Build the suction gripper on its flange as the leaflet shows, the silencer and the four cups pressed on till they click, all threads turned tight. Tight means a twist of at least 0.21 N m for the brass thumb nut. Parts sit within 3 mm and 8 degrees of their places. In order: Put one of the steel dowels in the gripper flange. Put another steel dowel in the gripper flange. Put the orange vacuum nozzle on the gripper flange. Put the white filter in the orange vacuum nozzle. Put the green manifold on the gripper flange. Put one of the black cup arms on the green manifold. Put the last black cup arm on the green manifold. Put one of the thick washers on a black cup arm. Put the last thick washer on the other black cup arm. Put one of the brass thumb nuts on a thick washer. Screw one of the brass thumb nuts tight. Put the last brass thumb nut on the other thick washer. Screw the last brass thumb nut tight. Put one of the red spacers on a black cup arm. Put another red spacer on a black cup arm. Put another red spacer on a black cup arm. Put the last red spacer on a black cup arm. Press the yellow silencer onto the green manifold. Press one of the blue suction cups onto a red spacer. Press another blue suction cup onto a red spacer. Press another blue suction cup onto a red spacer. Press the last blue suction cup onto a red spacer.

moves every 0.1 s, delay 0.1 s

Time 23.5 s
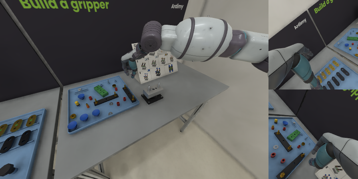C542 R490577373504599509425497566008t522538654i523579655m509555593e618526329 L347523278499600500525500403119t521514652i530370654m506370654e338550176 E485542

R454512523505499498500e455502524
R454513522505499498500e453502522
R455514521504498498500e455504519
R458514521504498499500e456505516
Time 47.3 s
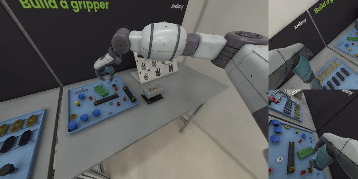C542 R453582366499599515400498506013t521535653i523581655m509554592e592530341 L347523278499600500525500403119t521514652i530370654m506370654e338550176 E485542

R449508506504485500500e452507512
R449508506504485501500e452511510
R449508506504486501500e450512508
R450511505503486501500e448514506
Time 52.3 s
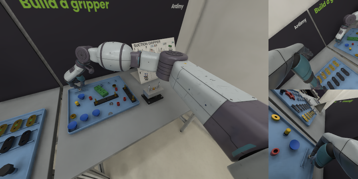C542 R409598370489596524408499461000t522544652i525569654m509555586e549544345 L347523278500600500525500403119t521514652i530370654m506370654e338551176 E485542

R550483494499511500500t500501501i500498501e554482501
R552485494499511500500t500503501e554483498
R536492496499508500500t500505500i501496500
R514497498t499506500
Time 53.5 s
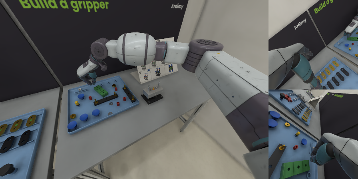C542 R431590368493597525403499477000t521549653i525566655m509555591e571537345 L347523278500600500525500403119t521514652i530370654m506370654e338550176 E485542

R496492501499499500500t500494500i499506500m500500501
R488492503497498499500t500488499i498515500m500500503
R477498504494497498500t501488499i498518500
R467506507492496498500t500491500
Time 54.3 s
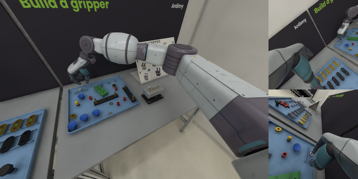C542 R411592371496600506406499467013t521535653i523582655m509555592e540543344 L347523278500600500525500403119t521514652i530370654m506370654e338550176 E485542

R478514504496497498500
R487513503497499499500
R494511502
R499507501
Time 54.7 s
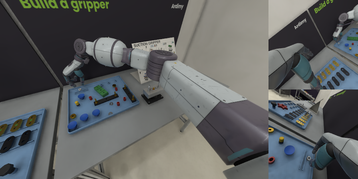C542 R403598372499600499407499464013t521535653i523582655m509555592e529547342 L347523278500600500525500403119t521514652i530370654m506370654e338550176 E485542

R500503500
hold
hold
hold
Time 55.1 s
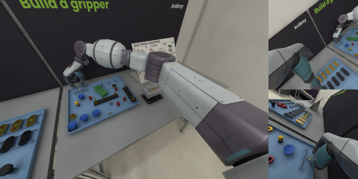C542 R403599372499600500407499464013t521535653i523582655m509555592e529548342 L347523278500600500525500403119t521514652i530370654m506370654e338550176 E485542

hold
hold
R500501499500497500500
R500502499500495500500
R500502498500495500500
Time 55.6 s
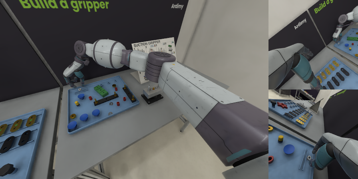C542 R403599372499600500408499461013t521535653i523582655m509555592e528548342 L347523278500600500525500403119t521514652i530370654m506370654e338550176 E485542

R500502498500496500500
R500505499500496499500
R500508500
R500510500500499500500
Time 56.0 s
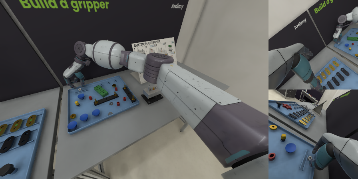C542 R403601372499600500410499456013t521535653i523582655m509555592e526550341 L347523278500600500525500403119t521514652i530370654m506370654e338550176 E485542

R500510500e501502500
R500508500
R500506500
hold
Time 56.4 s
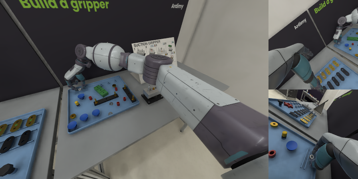C542 R403605372499600500410499456013t521535653i523582655m509555592e526551341 L347523278500600500525500403119t521514652i530370654m506370654e338550176 E485542

hold
Rt500503500i500499500
Rt500506500i500495500
hold
Rt500506500i500495500
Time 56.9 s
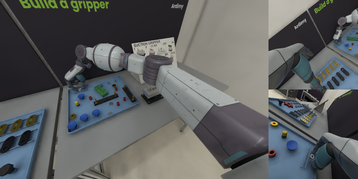C542 R403605372499600500410499456010t521537654i523579655m509555592e526551341 L347523278500600500525500403119t521514652i530370654m506370654e338550176 E485542

Rt501506499i501495500
Rt501507499i501495500
Rt500503499i500499499
Rt500505499i500497499m500500498
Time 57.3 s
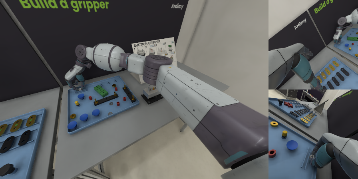C542 R403605372499600500410499456005t521540654i524575655m509555592e526551341 L347523278500600500525500403119t521514652i530370654m506370654e338550176 E485542

R500500500m500500496
R501493500i501496499
R505485499500501500500t501505499m500500496
R516478498500504500500
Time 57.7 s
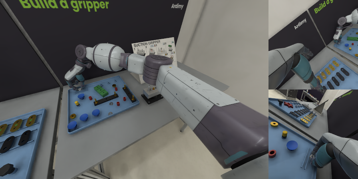C542 R403603371499600500410499456004t521541654i524576655m509555589e528549341 L347523278500600500525500403119t521514652i530370654m506370654e338550176 E485542

R528477497500507500500
R540478496500509500500e552484510
R548481494499510500500e563485507
R552484494499512501500e564487505
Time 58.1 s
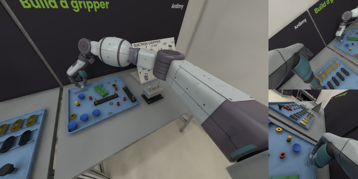C542 R416594370500600501406500466004t521541654i524576655m509555587e549543345 L347523278500600500525500403119t521514652i530370654m506370654e338550176 E485542

R553488494499512500500m500500499e565490500
R553489494499512500500e561490497
R553488494499512500500e561488493
R554489493499512500500e559489490
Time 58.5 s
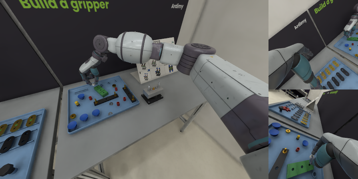C542 R439588367499600501401499484004t521541654i524576655m509555586e576538344 L347523278500600500525500403119t521514652i530370654m506370654e338550176 E485542

R553489494499512500500e557489487
R553490494499512500500e555490484
R553489494499512499500e552491482
R553489494499512499500e551490479
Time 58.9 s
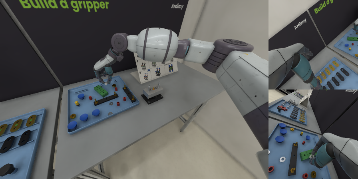C542 R462584365498600501400498502004t521541654i524576655m509555586e601534338 L347523278500600500525500403119t521514652i530370654m506370654e338551176 E485542

R553490493499512500500e550491476
R553489494500512500500
R553490494499512499500
R553489494499512499500
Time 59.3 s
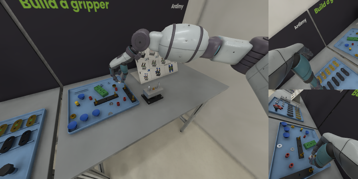C542 R485579362498600501402498520004t521541654i524576655m509555586e623532326 L347523278500600500525500403119t521514652i530370654m506370654e338551177 E485542

R553490494499512499500e544496467
R553490494499512500500e543496464
R552491494500512500500e541498462
R552495494500512499500e537501462
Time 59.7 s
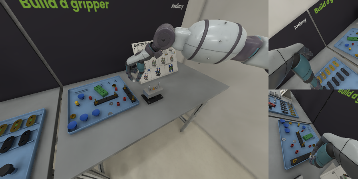C542 R508575359498600501408498538004t521541654i524576655m509555586e642530310 L347523278500600500525500403119t521514652i530370654m506370654e338550176 E485542

R549499494499511499500e533503463
R542506495499509499500e528505467
R534512497500508499500
R522517498500505499500
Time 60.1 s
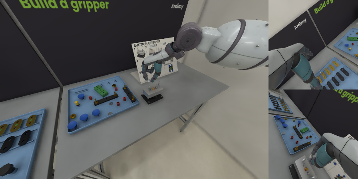C542 R527575357499600501414498552004t521541654i524576655m509555586e655533296 L347523278500600500525500403119t521514652i530370654m506370654e338550176 E485542

R511519499499503500500
R504517499
R501512500500500499500
R500506500
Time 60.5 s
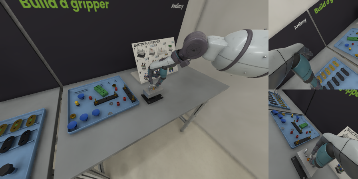C542 R532583356499600500417499555004t521541654i524576655m509555586e657535292 L347523278500600500525500403119t521514652i530370654m506370654e338550176 E485542

hold
hold
R500500500
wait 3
R499502499499500500500
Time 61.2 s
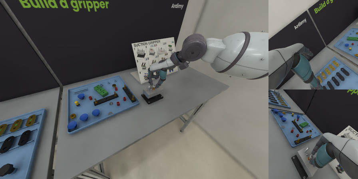C542 R532584357500600501417499555004t521541654i524576655m509555586e657535293 L347523278500600500525500403119t521514652i530370654m506370654e338550176 E485542

R499504499
R500506500
R500506500
R500505500
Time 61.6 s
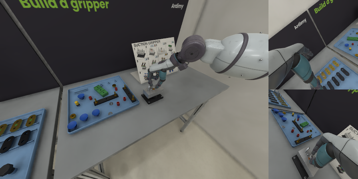C542 R532585356500600500417500555004t521541654i524576655m509555586e657536293 L347523278500600500525500403119t521514652i530370654m506370654e338550176 E485542

R500504500
R500503500
hold
hold
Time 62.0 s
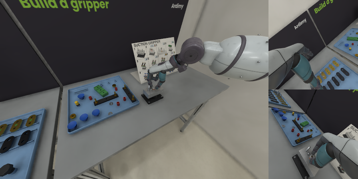C542 R532587356500600500417500555004t521541654i524576655m509555586e657536293 L347523278500600500525500403119t521514652i530370654m506370654e338550176 E485542

hold
R500503500
R500505500
R500504500
hold
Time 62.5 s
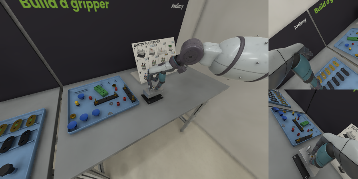C542 R532588356500600500417500555004t521541654i524576655m509555586e657536293 L347523278500600500525500403119t521514652i530370654m506370654e338550176 E485542

hold
Rt501502500i500498500
Rt501500500i500499500
Rt500499500i500501500
hold
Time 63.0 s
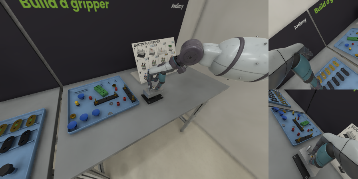C542 R532588356500600500417500555005t521540654i524576655m509555586e657536293 L347523278500600500525500403119t521514652i530370654m506370654e338550176 E485542

Rt500499500i500501500
Rt500498500i500502500
Rt500494500i499505500
Rt500493500m500500503
Rt500494499i499502500m500499504
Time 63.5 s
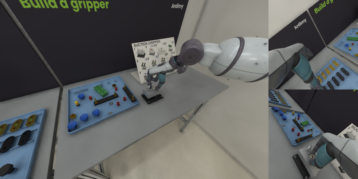C542 R532588356500600500417500555010t521537654i524580655m509555586e657536293 L347523278500600500525500403119t521514652i530370654m506370654e338550176 E485542

Rm500499505
Rt500500499m499500503
Rt500502500m499500503
hold
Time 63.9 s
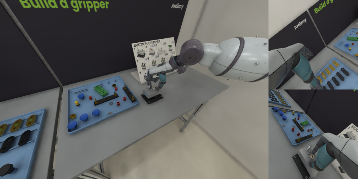C542 R532588356500600500417500555014t521534653i523581655m508554592e657536293 L347523278500600500525500403119t521514652i530370654m506370654e338550176 E485542

hold
R500492500t500497500i499504499
R500482500t500493500i499508499
R496473500500503500500t500490500i499511500
R490470501499505500500t500489500i498511500e493488510
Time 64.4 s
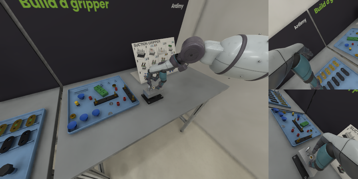C542 R532583356499600500417500556020t521530653i522586654m508554593e657535293 L347523278500600500525500403119t521514652i530370654m506370654e338550176 E485542

R483475502500509500500t500491500i499508500e489487516
R477483503500513500500e484489521
R471491503500516500500e477490527
R467495504500518500500
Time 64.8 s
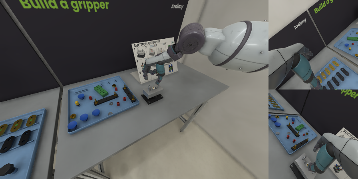C542 R524574357499600499427500568034t521520653i521596654m508554593e650530302 L347523278500600500525500403119t521514652i530370654m506370654e338550176 E485542

R465502504501518500500
R465505504501519500500
R465507503501519500500
R464508503501519500500e458494535
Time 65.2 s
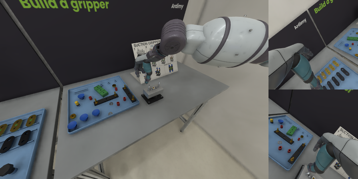C542 R509574359499600500448500586035t521520653i521596654m508554593e635527316 L347523278499600500525500403119t521514652i530370654m506370654e338550176 E485542

R465508504501519500500e454493534
R465508504501519500500e452493532
R465508503500519499500e449494531
R465508504500519499500e446495529
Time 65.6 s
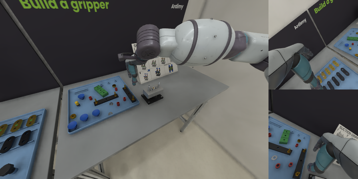C542 R494578361499600501475499597035t521520653i521596654m508554593e615525330 L347523278499600500525500403119t521514652i530370654m506370654e338550176 E485542

R464508504501519499500e445496527
R465508504501519500500e444496523
R465508503501519500500
R465507503501519499500
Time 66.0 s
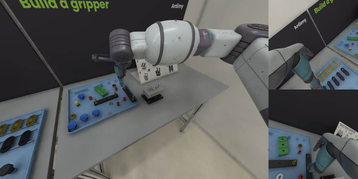C542 R480581363499600501503499600035t521520653i521596654m508554593e592523340 L347523278499600500525500403119t521514652i530370654m506370654e338550176 E485542

R465508504501519499500
R464508504500519499500e442492510
R464508503500518499500e442477504
R465507503501518499500e443471500
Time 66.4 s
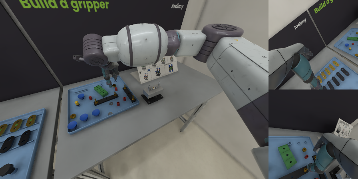C542 R462585364500600501534499594035t521520653i521596654m508554593e567521344 L347523279499600500525500403119t521514652i530370654m506370654e338550176 E485542

R467509503501518500500e443471496
R468510504500518500500e444474493
R471510504500516500500e451480492
R476514503500513499500e460498495
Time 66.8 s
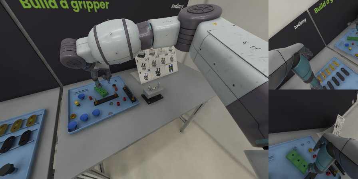C542 R450588366501600502556498583035t521520653i521596654m508554593e544510342 L347523278499600500525500403119t521514652i530370654m506370654e338550176 E485542

R482516503501510500500e469510498
R487518502501507500500e478512499
R493515501
R498511500500501500500
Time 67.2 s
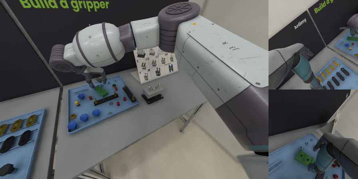C542 R443595367502600502566497575035t521520653i521596654m508554593e534513341 L347523278500600500525500403119t521514652i530370654m506370654e338550176 E485542

R500506500
hold
R500500500
hold
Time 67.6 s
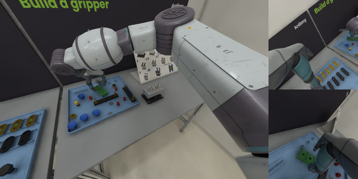C542 R443597367502600502567497575035t521520653i521596654m508554593e534515341 L347523278500600500525500403119t521514652i530370654m506370654e338550176 E485542

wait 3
R500506500
R500512500
R500515500
R500512501
